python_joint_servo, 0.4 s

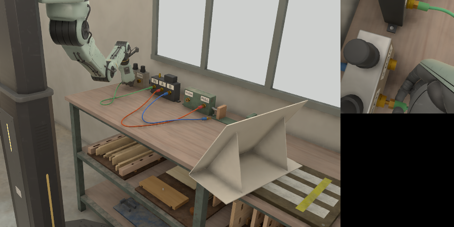R joints -36 47 56 -1 -87 145, 708 463 40, 37 69 -62, -10 -64 -76, 1, tips 20 41 128, 24 67 131, 8 54 75, -14 52 67. Torso joints 585. Base. Camera -524 -1090 694, 66 63 -40, 70 -71 5
arm.servo_j([-0.630, 0.822, 0.986, -0.010, -1.514, 2.539])
arm.gripper.move(0.001)
arm.move_thumb(0.020, 0.041, 0.128)
arm.move_index(0.024, 0.067, 0.131)
arm.move_middle(0.008, 0.054, 0.075)
arm.move_ring(-0.014, 0.052, 0.067)
torso.move(0.585)
base.move(0.000, 0.000, 0.000)

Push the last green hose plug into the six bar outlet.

arm.servo_j([-0.627, 0.834, 0.960, -0.009, -1.501, 2.536])
arm.gripper.move(0.000)
arm.move_thumb(0.025, 0.064, 0.116)
arm.move_index(0.029, 0.045, 0.117)
